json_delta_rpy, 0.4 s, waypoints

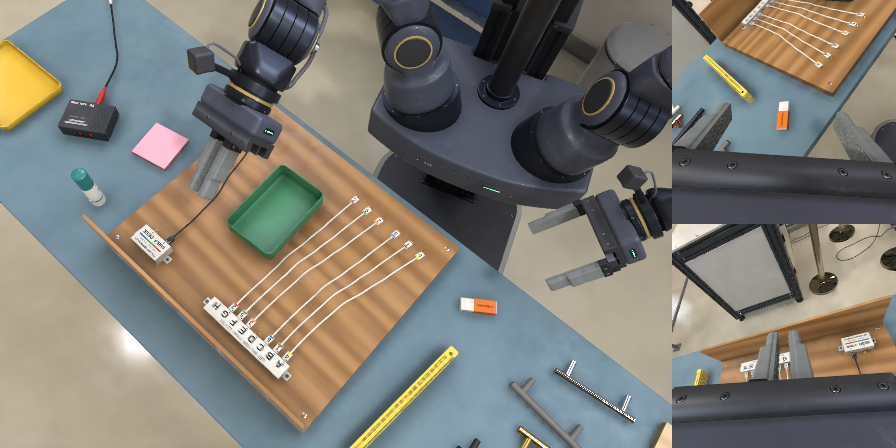R 548 -327 243, 82 -15 -55, -34 -90 -28, 10. L 382 143 122, 49 -66 -57, -87 -30 -39, 110. Camera 803 -56 870, -40 -13 -91, -40 92 4

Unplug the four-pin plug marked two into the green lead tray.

{"right": {"position": {"x": 44.6, "y": 54.0, "z": -147.0}, "rotation": {"roll": -8.0, "pitch": 16.1, "yaw": 3.6}}, "left": {"position": {"x": 0.3, "y": -0.2, "z": 0.0}, "rotation": {"roll": 0.0, "pitch": -0.1, "yaw": 0.0}}}
